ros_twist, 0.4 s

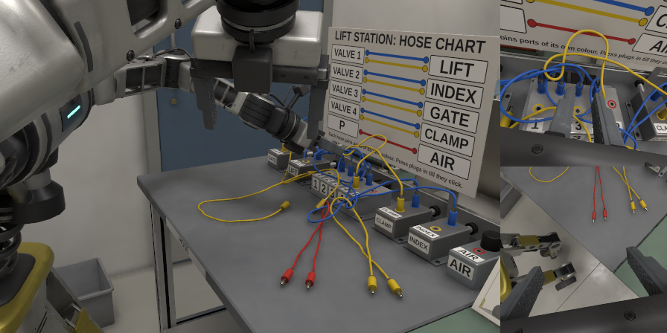R 358 -206 318, 10 51 -85, 96 -28 -5, 100. L 597 263 134, 87 16 -47, 19 -98 1, 21. Base. Camera 287 -673 431, 12 94 -33, 99 -12 0

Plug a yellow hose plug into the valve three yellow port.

right_twist: {linear: {x: 0.000, y: 0.000, z: 0.000}, angular: {x: 0.00, y: 0.00, z: 0.00}}
right_gripper: {position: 0.100}
left_twist: {linear: {x: -0.079, y: -0.076, z: -0.016}, angular: {x: -0.38, y: 1.41, z: 0.21}}
left_gripper: {position: 0.030}
cmd_vel: {linear: {x: 0.000, y: 0.000}, angular: {z: 0.000}}
